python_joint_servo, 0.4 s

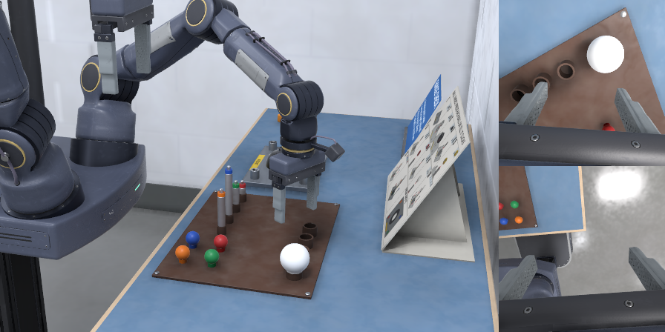R joints -6 1 -11 70 -21 106 -11, 366 -376 1228, 0 0 -100, 0 -100 0, 110. L joints -26 66 6 56 -25 69 6, 567 -62 891, 0 0 -100, -55 -83 0, 80. Torso joints 500. Base. Camera 774 -1291 1482, -22 90 -37, 97 24 1
right.servo_j([-0.101, 0.025, -0.192, 1.224, -0.358, 1.842, -0.196])
right.gripper.move(0.110)
left.servo_j([-0.446, 1.153, 0.098, 0.985, -0.429, 1.212, 0.105])
left.gripper.move(0.080)
torso.move(0.500)
base.move(0.000, 0.000, 0.000)

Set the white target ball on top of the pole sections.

right.servo_j([-0.102, 0.025, -0.191, 1.224, -0.358, 1.843, -0.195])
left.servo_j([-0.499, 1.293, 0.101, 0.795, -0.420, 1.263, 0.121])
